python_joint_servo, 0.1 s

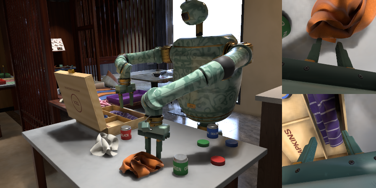R joints 89 59 -90 121 -131 103 -61, 421 -254 99, 0 0 -100, -100 -1 0, 59. L joints 95 21 -111 53 -103 79 -155, 640 220 32, 6 0 -100, 28 -96 1, 33. Torso joints 289. Base. Camera 1170 835 437, -61 -77 -21, -78 63 -5
right.servo_j([1.559, 1.031, -1.568, 2.109, -2.285, 1.801, -1.062])
right.gripper.move(0.059)
left.servo_j([1.663, 0.373, -1.945, 0.918, -1.799, 1.373, -2.709])
left.gripper.move(0.033)
torso.move(0.289)
base.move(0.000, 0.000, 0.000)

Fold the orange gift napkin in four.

left.servo_j([1.645, 0.367, -1.944, 0.906, -1.802, 1.354, -2.703])
